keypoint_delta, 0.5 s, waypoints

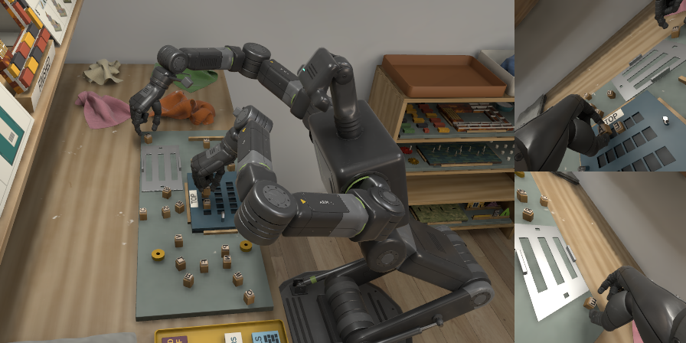R -265 832 1332, 0 100 0, -75 0 -66, 19, tips 15 23 125, 15 71 125, 6 43 74, -10 40 66, -21 39 59. L -66 817 1048, -1 100 0, 99 0 17, 6, tips 15 -31 124, 16 -59 126, 7 -45 63, -10 -43 56, -22 -42 50. Base. Camera 894, 5 58 81, 100 -8 0

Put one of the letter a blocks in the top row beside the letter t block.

R500501499496499499503499505t500500500i500499500m500500500r500500500l500500500 L500519500496500498507500500t501489497i502513496m500500500r500501500l500500500 B500500500
